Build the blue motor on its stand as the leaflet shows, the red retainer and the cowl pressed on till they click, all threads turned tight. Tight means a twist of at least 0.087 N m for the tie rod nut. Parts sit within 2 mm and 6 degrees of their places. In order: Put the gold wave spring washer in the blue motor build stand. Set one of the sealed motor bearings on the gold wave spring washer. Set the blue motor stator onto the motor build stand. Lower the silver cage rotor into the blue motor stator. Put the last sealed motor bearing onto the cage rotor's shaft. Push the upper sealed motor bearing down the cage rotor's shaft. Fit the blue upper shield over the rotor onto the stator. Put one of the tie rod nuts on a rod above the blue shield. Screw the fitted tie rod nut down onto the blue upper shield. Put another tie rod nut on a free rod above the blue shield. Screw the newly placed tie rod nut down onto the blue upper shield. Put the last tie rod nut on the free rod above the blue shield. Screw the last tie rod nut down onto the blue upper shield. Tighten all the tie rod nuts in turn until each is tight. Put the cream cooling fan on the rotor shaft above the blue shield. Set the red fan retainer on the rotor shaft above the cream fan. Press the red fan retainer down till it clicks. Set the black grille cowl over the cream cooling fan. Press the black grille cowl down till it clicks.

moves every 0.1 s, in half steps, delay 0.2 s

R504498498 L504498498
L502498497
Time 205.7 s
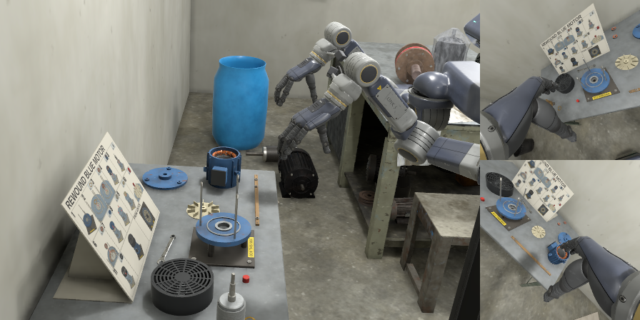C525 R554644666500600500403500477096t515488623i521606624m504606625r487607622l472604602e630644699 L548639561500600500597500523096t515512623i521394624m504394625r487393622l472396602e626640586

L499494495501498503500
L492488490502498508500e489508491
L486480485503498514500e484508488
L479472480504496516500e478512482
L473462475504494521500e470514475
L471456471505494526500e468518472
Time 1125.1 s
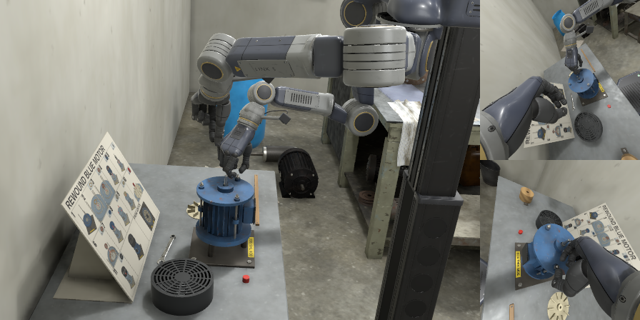C525 R508674593500600500440500420008t517530607i518563607m507544574r490540566l479539559e595640629 L495619529500600500514500401003t515462625i523445625m506444625r490460566l479461559e556552458

hold
hold
hold
R501500503t500505500i500495500
hold
hold
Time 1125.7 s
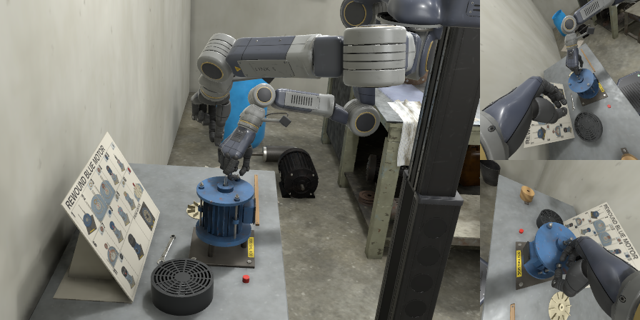C525 R509676593500600500440500420008t517530607i518563607m507544574r490540566l479539559e596640628 L495619529500600500514500401003t515462625i523445625m506444625r490460566l479461559e556552458

Ri500495500
Rt500501500i500495500
Rt500501500
Rt500502500i500500499
Rt500503500
Rt501501499i501497499m500500499r500500499
Rt501501498i501495499m500500497r500500497l500500498
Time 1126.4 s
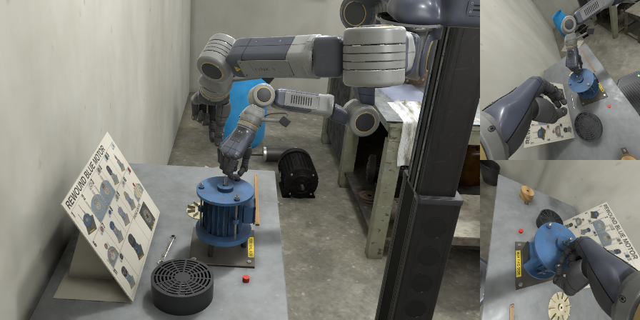C525 R509676593500600500440500420000t517536607i518557608m507544575r490540566l479539559e596640628 L495619529500600500514500401003t515462625i523445625m506444625r490460566l479461559e556552458

hold
Rm500500497r500500497l501500497
Rm500500497r500500497
Rt500501500m500500497l501501498
Rm500500497r500501498
Rt500502500l500501499
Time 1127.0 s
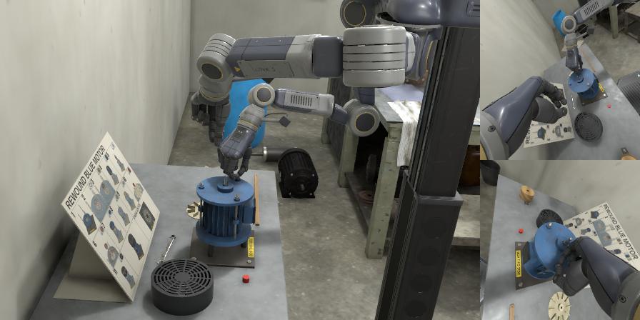C525 R509676593500600500440500420000t518537605i519554608m507544570r490540562l479539556e596640628 L495619529500600500514500401003t515462625i523445625m506444625r490460566l479461559e556552458

Rm500500498r500501498l500501499
Rr500501498l500501499
hold
Rt500501499i500497499l500500499
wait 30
Ri500498499
Ri500499500
Rt500499500i500501500
Rt500498500i500502500
Rt500496501i500503500
Rt500495501i499504500
Rt500495501i499509500m500500503r500500502l500500502
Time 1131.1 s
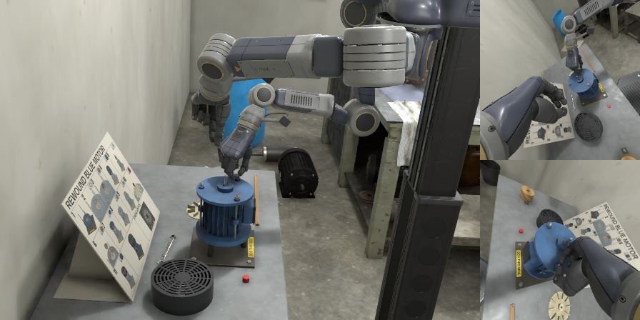C525 R509676593500600500440500420000t518536605i519556607m507544567r490542559l478541553e596640628 L495619529500600500514500401003t515462625i523445625m506444625r490460566l479461559e556552458

Ri498509500m500500505l501498503
Ri499505500m500500505
Ri500501500m500500504r500500502l500499504
Ri500499500m500500503r500500502
hold
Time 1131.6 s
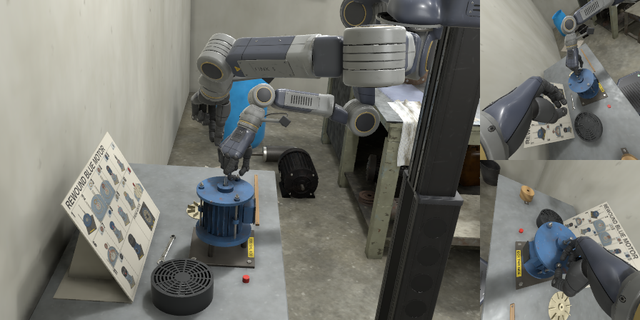C525 R509677593500600500440500420008t517531606i518565607m507544572r490541561l479539556e596640628 L495619530500600500514500401003t515462625i523445625m506444625r490460566l479461559e556552458

Rr500500502
Rr500500502l501500501
hold
Rr500499501
R501500503496500502500r500499501
R499502502492498505500
R501502503491498507500
R501502503494498506500r500500501
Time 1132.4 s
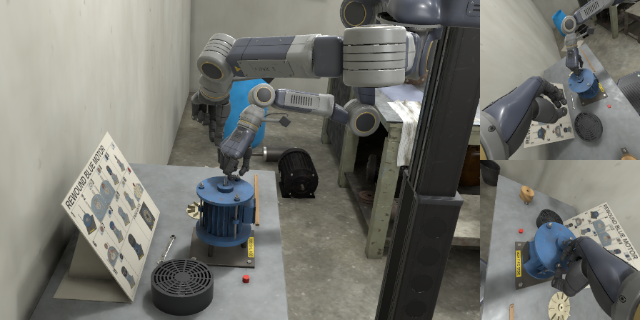C525 R508676593499600499440499420008t518530606i518564607m507544574r490541565l479539560e597640627 L495619530500600500514500401003t515462625i523445625m506444625r490460566l479461559e556552458

R502500501495498504500
hold
hold
Rt500502500i500498500
Rt500505500i501495500
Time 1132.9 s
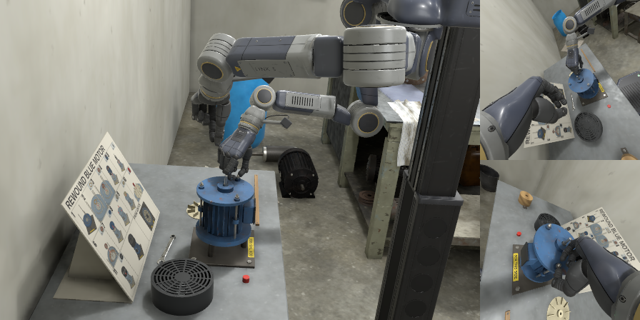C525 R508677593496600494442492419008t518530606i518564607m507544574r490540566l479539560e599639625 L495619529500600500514500401003t515462625i523445625m506444625r490460566l479461559e556552458

hold
Ri501495500
Rt500499500i500495500
Rt500496500i500495500
Ri500495500
Ri501495500
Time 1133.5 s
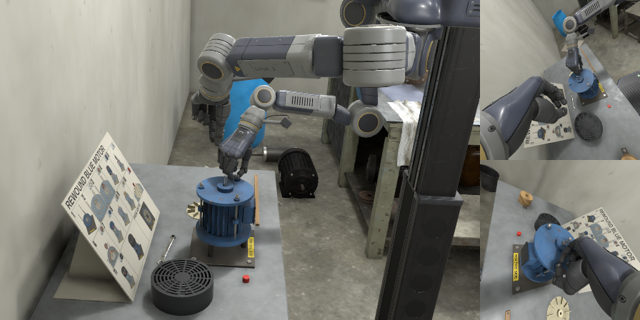C525 R508677593496600494442493419001t517535607i519558608m507544574r490540566l479539560e599639625 L495619530500600500514500401003t515462625i523445625m506444625r490460566l479461559e556552458

Rt500503499i500499499r500500499l500500499
R503502502t500505498i500498498m500500497r500500497l500500497
Ri500498498
Rm500500497r500500497
R503500502m500500497r500500497l501501498
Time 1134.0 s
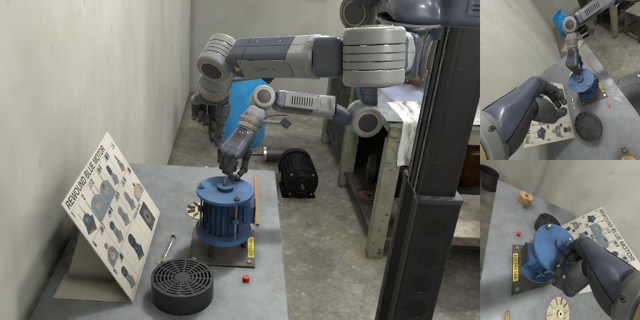C525 R508677593496600494442493419001t517534606i519555608m507544573r490540565l479539559e599639625 L495619529500600500514500401003t515462625i523445625m506444625r490460566l479461559e556552458

Rm500500497l501501498
Rm500500497r500500497l500501498
hold
hold
Rm500500498r499501499l500500499
hold
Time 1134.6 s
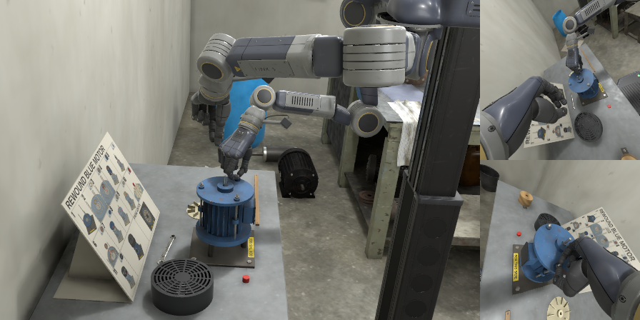C525 R508677593496600494442493419000t517535606i519555608m507544567r490541559l478540554e599639625 L495619530500600500514500401003t515462625i523445625m506444625r490460566l479461559e556552458

hold
hold
hold
hold
hold
hold
hold
hold
hold
hold
hold
hold
hold
hold
hold
hold
hold
hold
hold
hold
hold
hold
hold
hold
hold
hold
hold
hold
hold
hold
hold
hold
hold
hold
hold
hold
hold
hold
hold
hold
Rt501501500i501496498r500501500
hold
hold
hold
hold
hold
hold
hold
hold
hold
hold
hold
hold
hold
hold
hold
hold
hold
hold
hold
hold
hold
hold
hold
hold
hold
hold
hold
hold
hold
hold
hold
hold
hold
hold
hold
hold
hold
hold
hold
hold
hold
hold
hold
hold
hold
hold
hold
hold
hold
hold
hold
hold
hold
hold
hold
hold
hold
hold
hold
hold
hold
hold
hold
hold
hold
hold
hold
hold
hold
hold
hold
hold
hold
hold
hold
hold
hold
hold
hold
hold
hold
hold
hold
hold
hold
hold
hold
hold
hold
hold
hold
hold
hold
hold
hold
R503502502
hold
hold
hold
hold
hold
hold
hold
hold
hold
hold
hold
hold
hold
hold
hold
hold
hold
hold
hold
hold
R503504502
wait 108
Rt500502500i501494497m500500501
Rt501506498i502491494
Rt501511495i503487491m500501499r500500499l500501499
Rt501512495i502486491r500501498l500501498
Rt501513494m500500497
Rm500500498r500501498
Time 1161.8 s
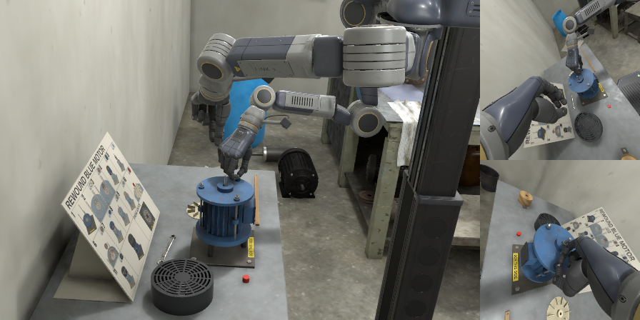C525 R508677593496600494441492419000t518535606i520555607m507544567r490542559l478540554e599639625 L495619529500600500514500401003t515462625i523445625m506444625r490460566l479461559e556552458

Rl500501499
Rm500501499
hold
hold
hold
Rt502515492i503483488
Rt504523485i505477481
Rt504525484i505476480
hold
hold
hold
R502506501
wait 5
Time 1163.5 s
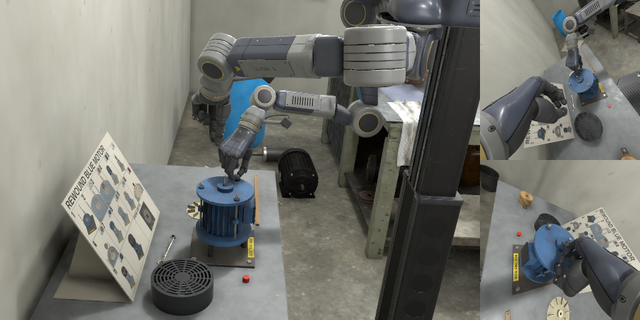C525 R508677593496600494442492419000t517535606i519555608m507545563r490543556l478542551e598639626 L496619530500600500514500401003t515462625i523445625m506444625r490460566l479461559e555552458

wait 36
Rt505525483i506475479r500500499
hold
hold
R502506504500512500500
R502506504500526500500
R501504503500524500500
hold
hold
hold
